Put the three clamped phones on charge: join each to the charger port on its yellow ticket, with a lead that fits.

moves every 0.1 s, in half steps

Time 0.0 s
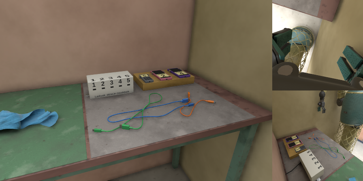C525 R629527383500600500595500530112e655370320

hold
B500500504
B500500515
B500500529
R496500501 B500500543
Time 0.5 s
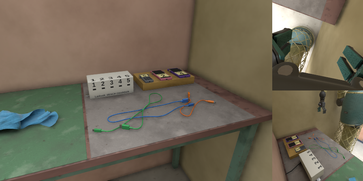C525 R621527384500600500593500536112e652370322

B500500554
R496500501 B500500563
B500500568
B500500571
B500500571
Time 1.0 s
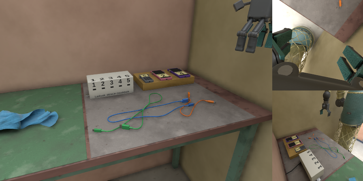C525 R587527383501600500582500558112e633370330

B500500567
B500500560
B500500550
B500500539
B500500525
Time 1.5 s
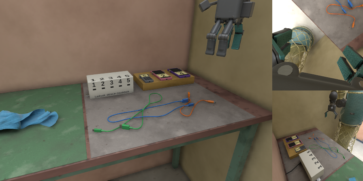C525 R561527376501600500569499573112e615370332

B500500511
R504498499
hold
hold
hold
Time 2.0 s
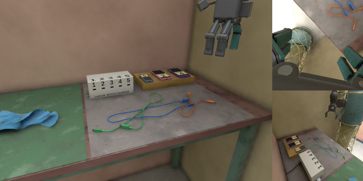C525 R561527375501600500568500573112e614370333

hold
R499506506500508500492
R498516516500518500468
R495534529500534500500
R491548542500550500460
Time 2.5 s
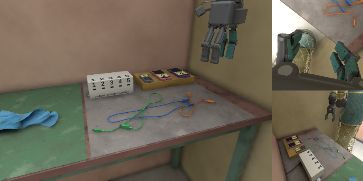C525 R560532380500600500581500558076e608372335

R491558551500560500470
R492560553500564500472
R496546541500550500500
R496526524503530501500
R498510508503512501500
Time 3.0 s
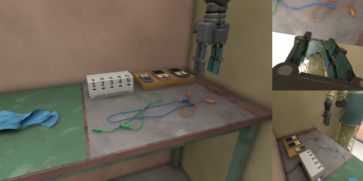C525 R558544391501600500598500518040e591380344

hold
R500498500500500500500
hold
R500500500
R497502499501502502500
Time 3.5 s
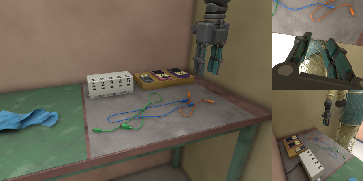C525 R558544391500600500598500518040e591380345

R491510504502510503500
R483520514502522506500
R475532524502532511500
R469542532502542513500
R467550538503552515500
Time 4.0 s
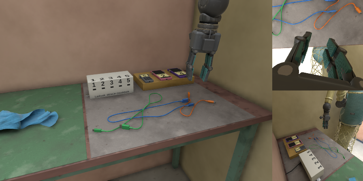C525 R553551396493600502600507494040e587385352

R472556545505560516500
R476560551505566516500
R484564556505570516500
R492568558507572515500
R504568557508570512500
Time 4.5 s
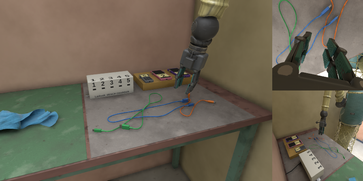C525 R547571411485598516571522433040e581398371

R513564553508566509500
R519558545509560506500
R522548538508552505500e486544540
R522538531507542503500e489536531
R518528520505530504500e496526524
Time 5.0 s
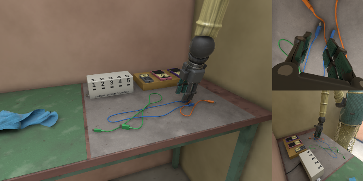C525 R552585423491596528530530409040e577411384

R511516510504518502500e498516516
R505504504e499506506
Re498502501
hold
hold
hold
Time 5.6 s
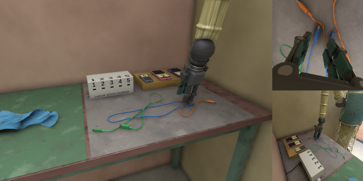C525 R553586424492595530525531408040e577413386

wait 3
R499500498
hold
hold
R499500498500500500478
R497502499
R497506502
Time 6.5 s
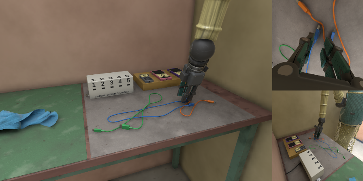C525 R553586423492595530525531408018e577414386

R497510502
R497510502500498500500
R495508503
R494508502
R496510501
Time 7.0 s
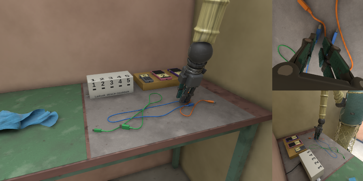C525 R552589424492595530525531408018e576416388

R498510501
R500510500
R500510500
R500510500
R499500498
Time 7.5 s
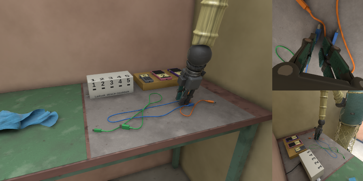C525 R552591424492595530525531408018e576418390

hold
hold
hold
hold
hold
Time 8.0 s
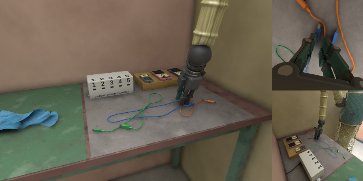C525 R552591424492595530525531408018e576418389

R497502507
R496506512
R496508512
R496510512
R496514512
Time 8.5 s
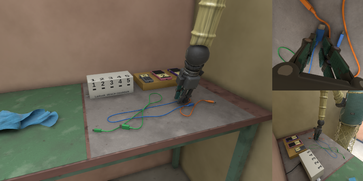C525 R551592428492595530526532409019e574419389

R497516509
R499514503493500497500
R499506503488500496500
R498508504482500495500
R499510506475500495500
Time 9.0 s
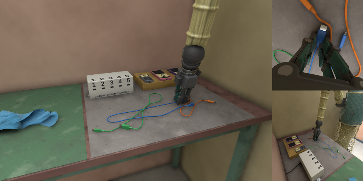C525 R550594429495598519526520406018e567421385

R497510507472498497500
R497508507474498500500
R500508507478498507500
R502506506483500511494
R502504503490500511500
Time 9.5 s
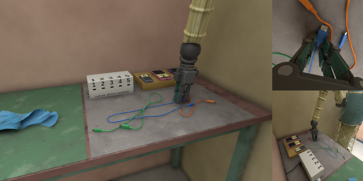C525 R550594430491600497527500404018e564425386

hold
R499504503501500504492
R499506503499498503504
hold
hold
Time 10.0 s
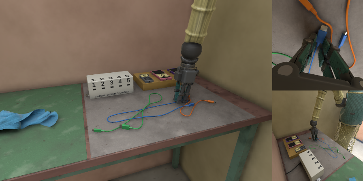C525 R551594430490599496527499404017e567424388

hold
hold
R498492501501498502490
R495474503501492502500
R479448504500480500500
R459428503502468499500
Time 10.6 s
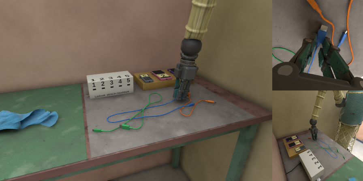C525 R549588431489599496535500406017e568420385

R428430506504452495500
R405444512506440494500
R392464518506432494500
R390480519505428497500
R391490516506428498500
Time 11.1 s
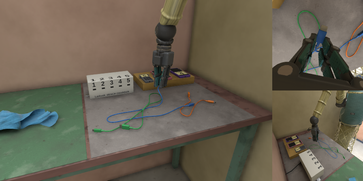C525 R523575434496600495580500440017e555419372

R393494515508430497500
R400498515506434498500
R411500513507442500500
R431500511506454501500
R453500509504466502500
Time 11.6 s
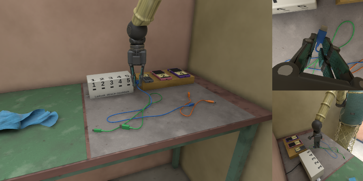C525 R498574438500600500600500495017e547428371

R473500503502482503500
R488500500501492502500
hold
R499500498
hold
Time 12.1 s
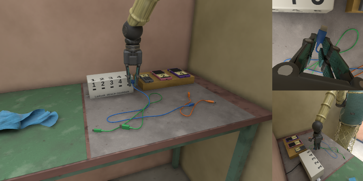C525 R494574439499600501600501505017e547430372

hold
hold
R500500500
R501500502
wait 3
R490500495499498498500
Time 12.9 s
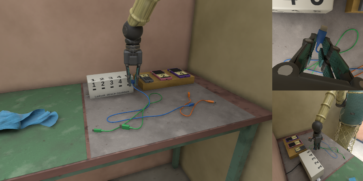C525 R494574439499600501600501504017e547430373

R474502489496494498500
R451506479495488496500
R429506472493482497500
R411510465491478497500
R401512464490476495500
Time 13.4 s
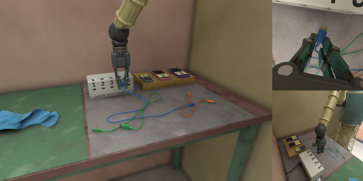C525 R479576433503600495598498518017e540438371

R406520473491478494500
R421524485492482495500
R449526507494490499500
R479522526
R495512525501500502500
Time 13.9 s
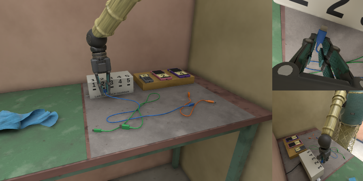C525 R461582432508599489595496531017e533457373

R499504513
hold
hold
hold
hold
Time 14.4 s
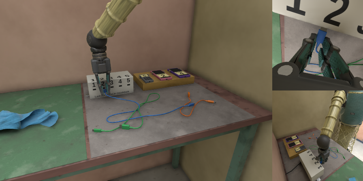C525 R460583433508599490595496531017e533458374

hold
R498496501
R495494503501500497500
R495498508
R498502508
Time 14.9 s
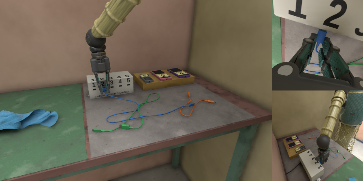C525 R460582434509599490595495531017e532460374

R498502508
R497500509
R496500512
R497500514
R495502515
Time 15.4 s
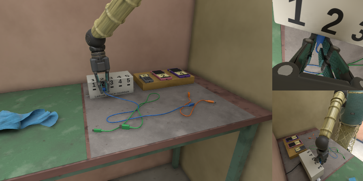C525 R459582436509599489595495531017e532462375

R495502518
R494500520
R495500522
R493502526
R499502503502500499500
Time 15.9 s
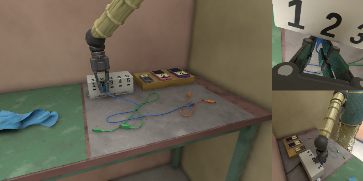C525 R459582437509599488595495531017e532465377

R499502503503500501500
hold
hold
hold
hold
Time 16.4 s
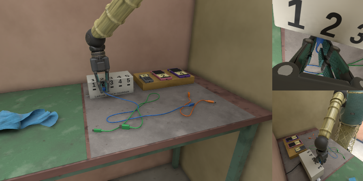C525 R459582437509599489595495531017e532463376

R501500502503500501500
R503500501
R502500499
hold
hold
R502500499502502499510
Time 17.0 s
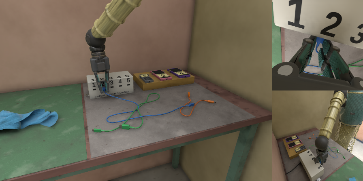C525 R459582437509599490595495531017e532462376

R502500499502502499509
R502500499500500500500
hold
R502492499
R504480495500502500500
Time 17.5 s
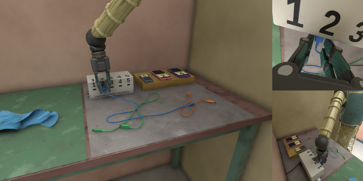C525 R459581437509599490595494531026e532461375

R518470484500510500500
R543466467501520502500
R570470457503532501514
R594480453503542501500
R608492461503548501500
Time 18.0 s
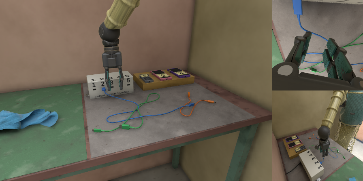C525 R477575427505599491600496503040e537440369

R613498472503550501500
R613500479503550501500
R615500482504550499500
R616498484504550499500
R617500486503550498500
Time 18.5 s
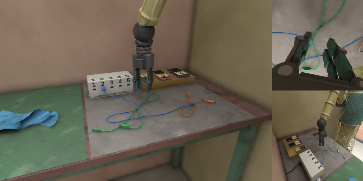C525 R509574422499600494590498456040e547421364

R617504489503548498500
R615508490503548498500
R615512490503548498500
R614518488502546496500
R606524491502542496500
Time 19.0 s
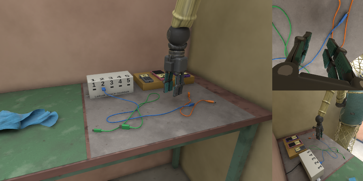C525 R541578419499600498561499421040e556413366

R594534491502538496500
R575538494502530496500
R552534495503520498500
R531524496502512499500
R515512497
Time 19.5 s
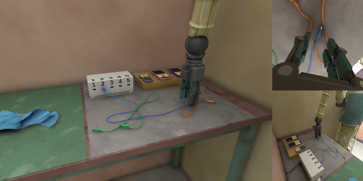C525 R556586418500600500543500410040e562415375

R506506498
hold
hold
hold
R499498498500502500500
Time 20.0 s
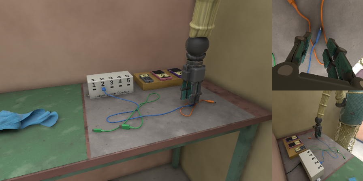C525 R557587417500600500542500409040e562416376

hold
R501502502498500504472
R505506504496498512500
R510510508494496520500
R513510508491496523500
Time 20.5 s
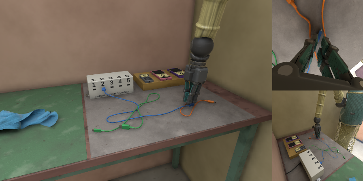C525 R558588419490599496543501410012e575415386

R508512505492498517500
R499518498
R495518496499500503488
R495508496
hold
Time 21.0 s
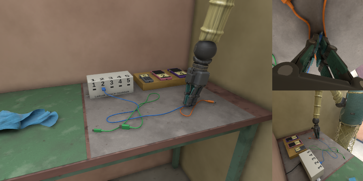C525 R558592419484598494544501410006e588419397

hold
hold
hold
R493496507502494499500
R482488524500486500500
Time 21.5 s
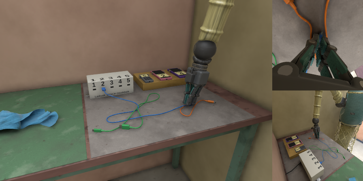C525 R558591420484599493547502412006e588418397

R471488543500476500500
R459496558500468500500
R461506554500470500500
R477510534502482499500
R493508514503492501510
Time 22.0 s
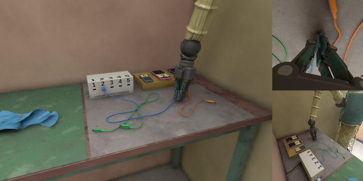C525 R549592432487599490565501424006e579423396

R499502503501498502508
hold
R499500498
R499492498503500501512
R501480494510502501500
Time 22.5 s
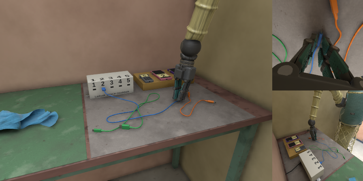C525 R549591432486599491566503425019e580423396

R501474490521504503521
R502480484533504507500
R505490485536502508503
R507498488530502506500
R502500492522500505500
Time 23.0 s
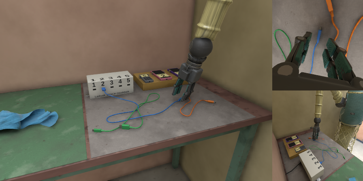C525 R550587429481597517563526427039e589417396

R498500494513500501500
R499498496507500500500
hold
hold
hold
